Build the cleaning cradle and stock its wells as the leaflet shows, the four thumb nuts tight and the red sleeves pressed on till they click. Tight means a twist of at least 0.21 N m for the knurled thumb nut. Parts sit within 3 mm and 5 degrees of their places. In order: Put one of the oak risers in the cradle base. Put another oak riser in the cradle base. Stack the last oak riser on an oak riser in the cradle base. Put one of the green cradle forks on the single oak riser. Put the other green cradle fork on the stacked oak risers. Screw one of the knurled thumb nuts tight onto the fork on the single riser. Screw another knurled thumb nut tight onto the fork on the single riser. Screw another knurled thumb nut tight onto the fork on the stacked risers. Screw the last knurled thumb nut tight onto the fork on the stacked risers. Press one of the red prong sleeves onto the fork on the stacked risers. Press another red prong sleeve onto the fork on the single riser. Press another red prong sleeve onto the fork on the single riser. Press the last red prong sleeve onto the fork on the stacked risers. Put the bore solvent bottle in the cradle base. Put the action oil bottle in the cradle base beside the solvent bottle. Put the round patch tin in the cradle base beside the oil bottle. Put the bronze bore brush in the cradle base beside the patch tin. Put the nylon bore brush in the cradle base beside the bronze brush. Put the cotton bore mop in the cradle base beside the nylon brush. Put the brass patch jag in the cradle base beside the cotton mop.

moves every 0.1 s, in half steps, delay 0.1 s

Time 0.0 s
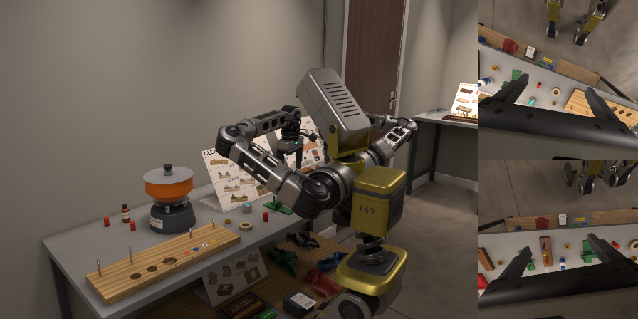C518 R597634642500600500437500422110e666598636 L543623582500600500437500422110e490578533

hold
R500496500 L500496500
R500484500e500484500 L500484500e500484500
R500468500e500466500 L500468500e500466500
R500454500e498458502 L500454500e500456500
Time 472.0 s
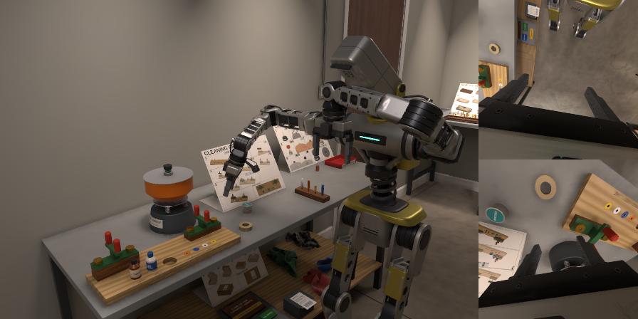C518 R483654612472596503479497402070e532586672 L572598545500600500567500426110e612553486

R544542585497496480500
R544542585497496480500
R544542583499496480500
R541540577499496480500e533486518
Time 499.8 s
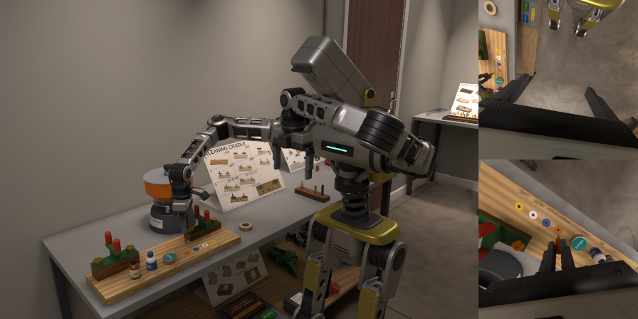C518 R447665549500600500495500400011e477585610 L536598514500600500567500425110e576553454

R500512500
R500504500
hold
hold
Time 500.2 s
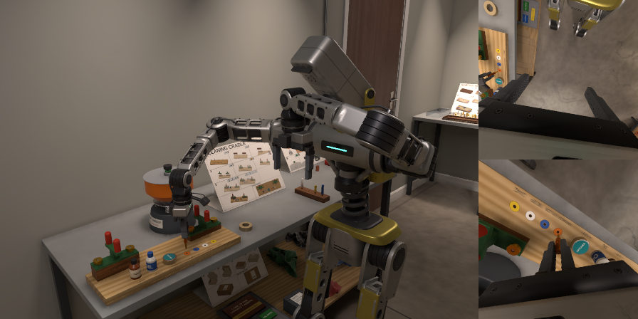C518 R447668549500600500495500400011e476586609 L536598514500600500567500425110e576553454

R502512500
R502524500502500500500
R502526500
R500520500500500502500
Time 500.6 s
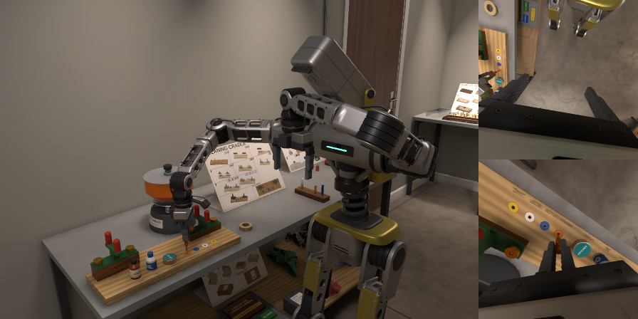C518 R447672549500600501495501400011e476588608 L536598514500600500567500425110e576553454

R500514500
R502510500
hold
R500502500
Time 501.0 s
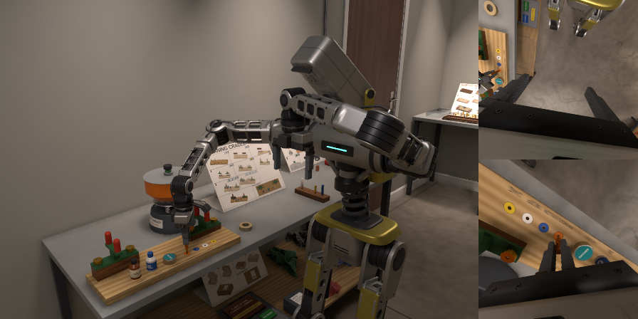C518 R447674549500600501495501400011e476589607 L536598514500600500567500425110e576553454

hold
hold
R500508500
R500516500
R500516500
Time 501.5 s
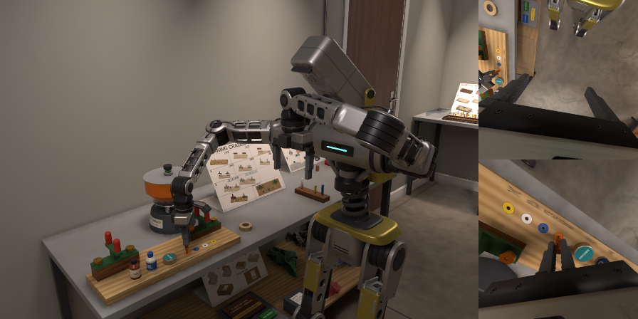C518 R447676549500600500495500400011e476589607 L536598514500600500567500425110e576553454

R500510500
hold
R500502500
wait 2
R500502500500500500513
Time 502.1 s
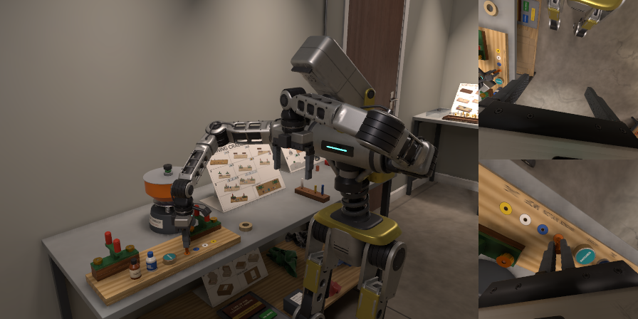C518 R447678549500600500495500400011e476590607 L536598514500600500567500425110e576553454

hold
hold
hold
R500488500e500490502
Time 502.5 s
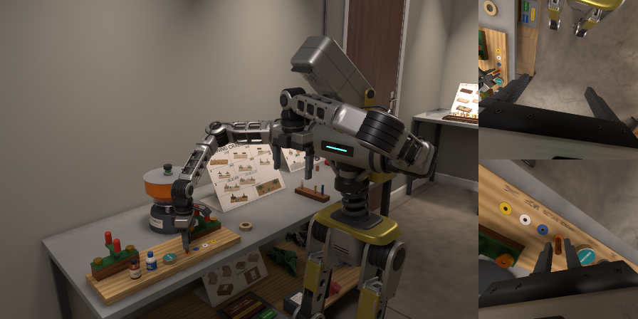C518 R447678549500600501495500400024e476590606 L536598514500600500567500425110e576553454

R500468500e501480508
R500450500500498500500
R506440499500496498500
R510442499500492500510
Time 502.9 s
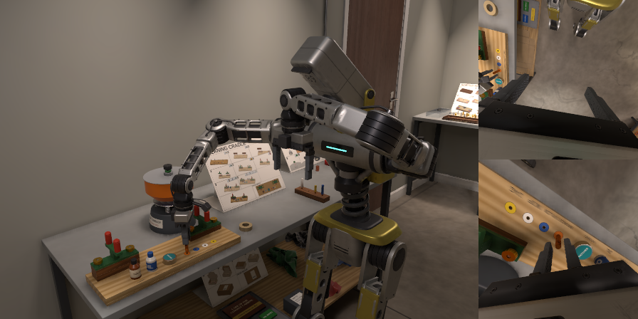C518 R447672549500600500495500400024e476587608 L536598514500600500567500425110e576553454

R516460498500488500500
R518480497500486500500
R514492498500488500500
R508498499
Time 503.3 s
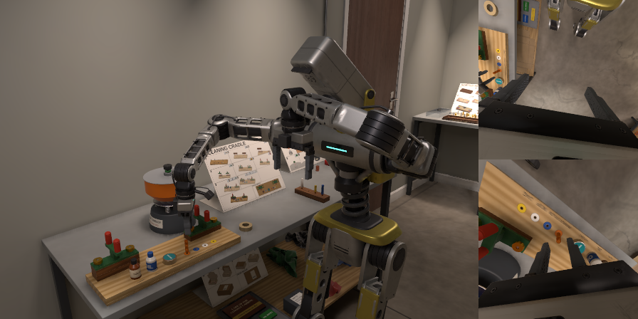C518 R451663549500600500503500400034e477584612 L536598514500600500567500425110e576553454

R504500499
hold
hold
B499500500
B497500500
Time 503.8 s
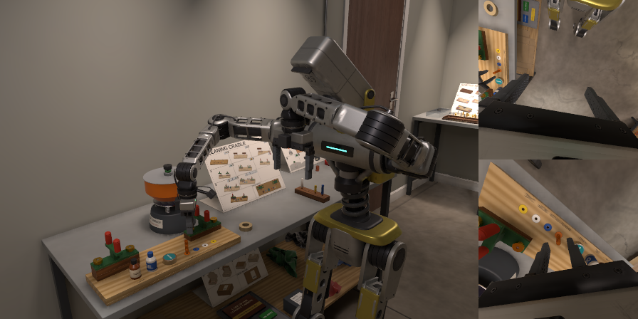C518 R452662548499600500506500400034e477584612 L536598514500600500567500425110e576553454

B492500500
B485500500
B479500500
B473500500
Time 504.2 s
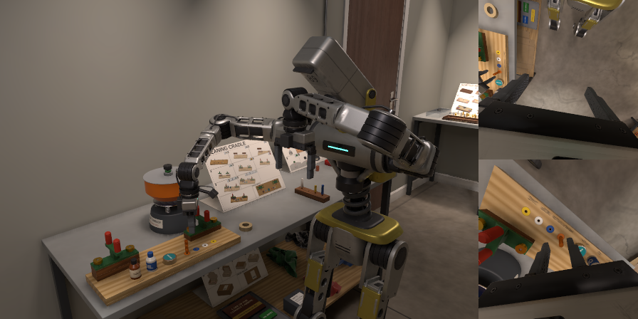C518 R454663551500600500506500400034e480584614 L538598516500600500567500425110e578553457

B468500500
B463500500
B458500500
B453500500
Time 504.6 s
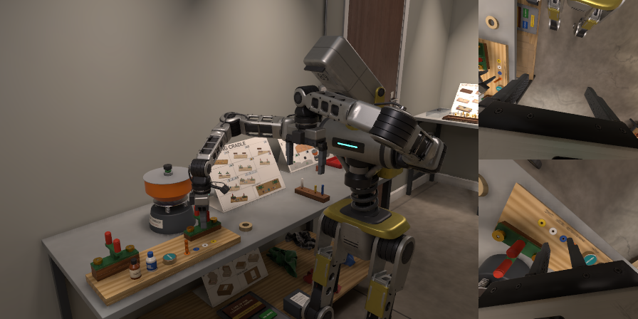C518 R464662560500600500506500400034e490584623 L549598525500600500567500425110e588553466

B448500500
B444500500
B440500500
B437500500
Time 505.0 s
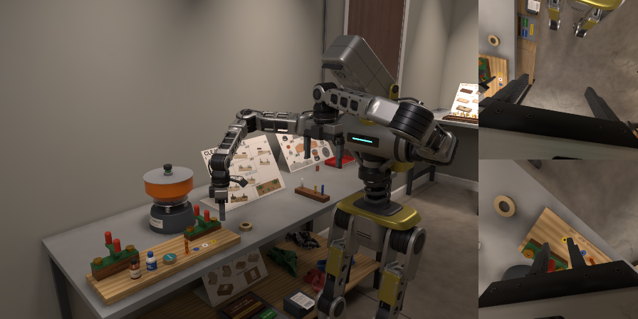C518 R481662575500600500506500400034e507584638 L565598540500600500567500425110e605553480

B435500500
B432500500
B430500500
B429500500
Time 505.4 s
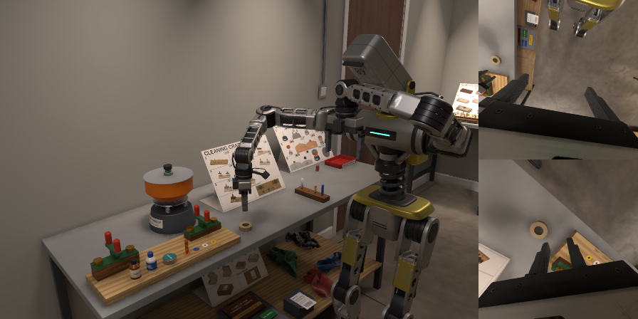C518 R502662594500600500506500400034e528584657 L587598559500600500567500425110e627553500

B428500500
B427500500
B427500500
B428500500
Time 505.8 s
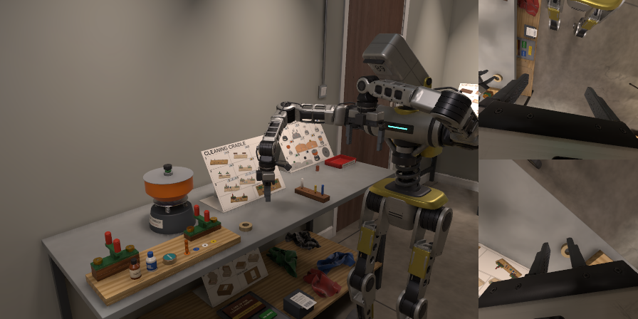C518 R526662615500600500506500400034e552584678 L610598580500600500567500425110e650553521

B429500500
B430500500
B432500500
B435500500
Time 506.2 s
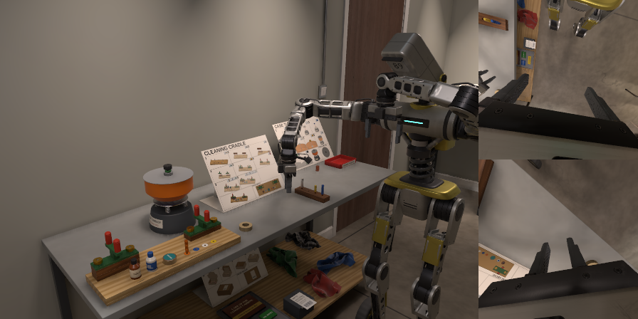C518 R550662636499600500506500400034e575584699 L634598601500600500567500425110e674553542

B439500500
B442500500
B445500500
B449500500
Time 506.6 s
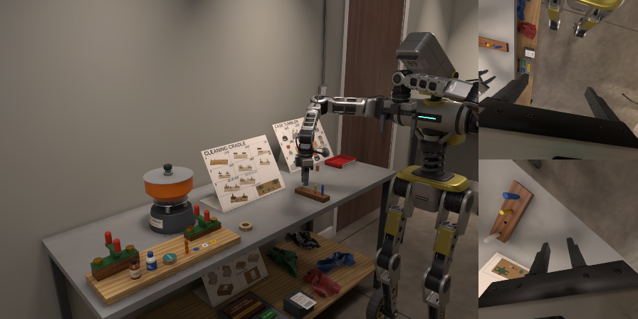C518 R570662654499600500506500400034e596584718 L654598620500600500567500425110e694553560

B454500500
B459500500
B464500500
B469500500
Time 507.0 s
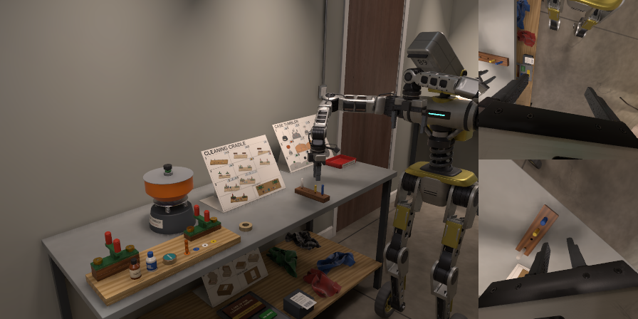C518 R586662668499600500506500400034e611584731 L670598633500600500567500425110e710553574

B475500500
B481500500
B487500500
B493500500
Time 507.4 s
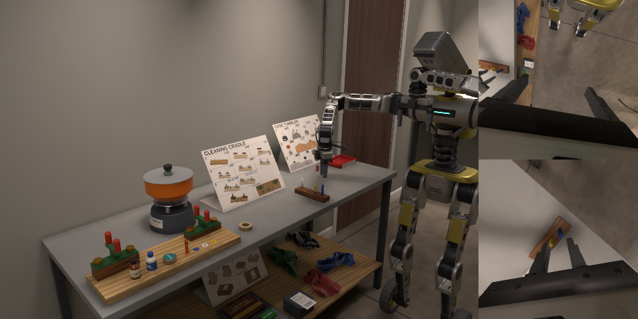C518 R594662676499600500506500400034e620584739 L679598641500600500567500425110e718553581

hold
hold
R493504491500496500500
R490508483500494500500
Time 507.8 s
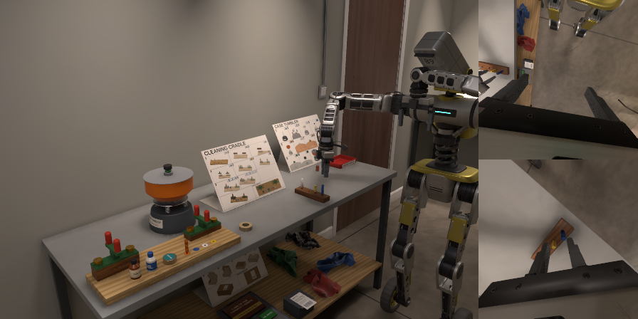C518 R595662677500600500506500400034e621584740 L680598642500600500567500425110e719553582

R490516483500494498500
R492522487500494498500
R495520493
R500514498
